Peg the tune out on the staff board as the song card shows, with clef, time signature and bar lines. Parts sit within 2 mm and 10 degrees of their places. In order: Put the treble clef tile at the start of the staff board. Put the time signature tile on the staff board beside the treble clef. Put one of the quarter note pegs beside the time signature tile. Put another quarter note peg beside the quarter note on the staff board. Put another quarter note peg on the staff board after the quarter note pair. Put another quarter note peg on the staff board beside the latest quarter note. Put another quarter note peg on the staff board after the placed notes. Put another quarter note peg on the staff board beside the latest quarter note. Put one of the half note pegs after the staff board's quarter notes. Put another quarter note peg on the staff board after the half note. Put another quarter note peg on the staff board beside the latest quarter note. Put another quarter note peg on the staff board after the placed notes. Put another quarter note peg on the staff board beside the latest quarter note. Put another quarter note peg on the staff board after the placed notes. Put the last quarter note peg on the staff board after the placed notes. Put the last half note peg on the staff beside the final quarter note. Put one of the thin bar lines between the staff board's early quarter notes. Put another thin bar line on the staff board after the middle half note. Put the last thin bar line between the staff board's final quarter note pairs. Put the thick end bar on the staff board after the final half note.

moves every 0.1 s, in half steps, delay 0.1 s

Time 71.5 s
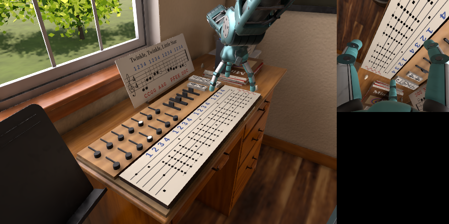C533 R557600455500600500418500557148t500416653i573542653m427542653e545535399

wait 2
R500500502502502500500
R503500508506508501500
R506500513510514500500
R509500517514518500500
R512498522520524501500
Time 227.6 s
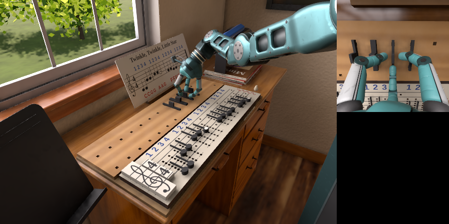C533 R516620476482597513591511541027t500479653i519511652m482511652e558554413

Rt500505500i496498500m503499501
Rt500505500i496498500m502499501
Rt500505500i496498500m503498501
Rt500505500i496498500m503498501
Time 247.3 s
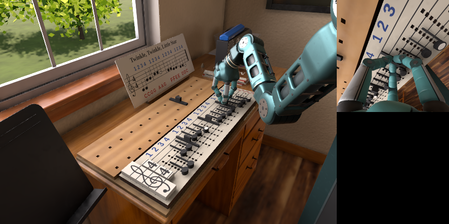C533 R553619459498600502580502441004t500491652i509505652m489506651e572585385

R500502500
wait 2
Rt500504498i494497497m506497497
R500504500t500501499i499499499m501499499
Rt500499500i501500500m499500500
Rt500498500i501501500m499501500
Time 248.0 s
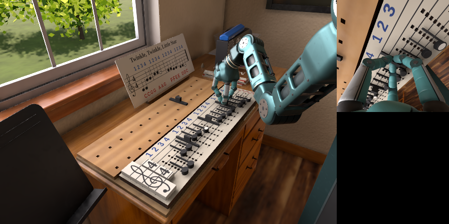C533 R553620459498600502580503441006t500490652i509505652m489506651e572585385

R500502500t500498500i502501500m498501500
R500498500t500497500i502501500m498501500
R500484500t500492500i507504500m493504500
R500470500t500488500i510506500m490506500
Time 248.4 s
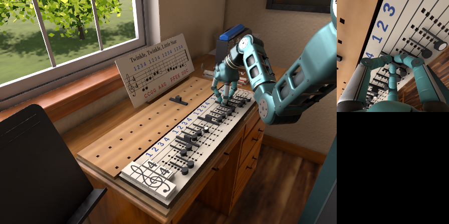C533 R553620459498600502580502441011t500487652i511507652m487508652e572585385

R494462501t500490501m492504501
R484462503m497502501
R465466508498498498500
R443470511t500499500
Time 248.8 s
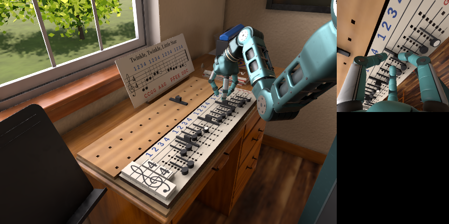C533 R551612459498600502580503441032t500476653i520512652m479512652e571584387

R423480515
R410490517
R404498518
R404500518
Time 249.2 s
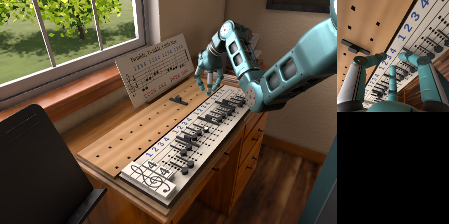C533 R535609462499600501581501441032t500476652i521512652m479512652e564579392

R404500518500500500500
R406500520
R415508516500502500500
R431518513
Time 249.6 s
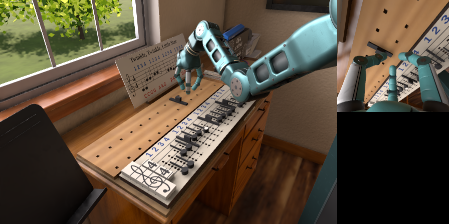C533 R515609466500600500581500441032t500476652i521512652m479512652e554573397

R455526507500500500500
R477526506
R490520502
R498514500
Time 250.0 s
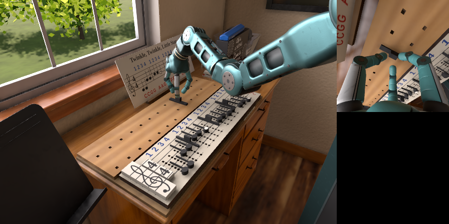C533 R507615468500600500581500441032t500476652i521512652m479512652e548569398

R500510500
hold
hold
hold
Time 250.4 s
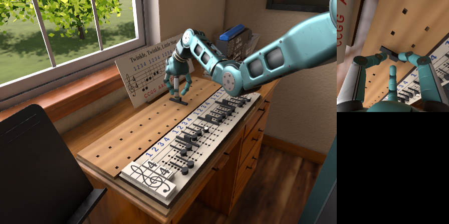C533 R507616468500600500581500441032t500476652i521512652m479512652e548569398

R502516500t500506500i496498500m505497500
R502528502500502500500t500511500i491495500m509495500
R502524500t500503499i497498499m504498499
Rt500508496i489494495m511494495
R500500500t500503500i497499500m503498500
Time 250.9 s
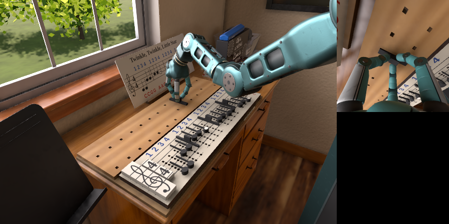C533 R507620468500600500580500440018t500483652i515509652m485509652e548570398

Rt500500501i503502501m498501501
Rt500502499i495497498m505497497
R500498500t500508495i487492492m514492491
R500486500t500510494i485491491m515491491
